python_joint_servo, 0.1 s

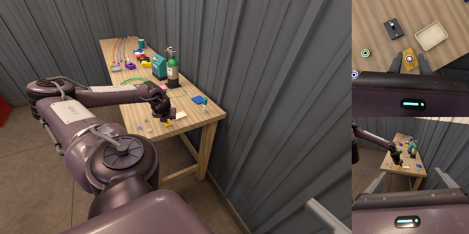R joints 56 37 -22 142 -60 4 -96, 316 64 403, 11 98 -17, 95 -5 32, 110. L joints 84 119 -100 110 -49 -28 -48, 310 667 46, 30 50 -81, 85 -52 0, 36. Torso joints 692. Camera 89 80 574, 32 70 -64, 91 -42 0
right.servo_j([0.981, 0.641, -0.381, 2.477, -1.039, 0.065, -1.670])
right.gripper.move(0.110)
left.servo_j([1.464, 2.071, -1.749, 1.914, -0.847, -0.493, -0.840])
left.gripper.move(0.036)
torso.move(0.692)

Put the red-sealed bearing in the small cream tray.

right.servo_j([0.978, 0.643, -0.379, 2.478, -1.038, 0.066, -1.671])
left.servo_j([1.450, 2.051, -1.799, 1.894, -0.777, -0.499, -0.851])
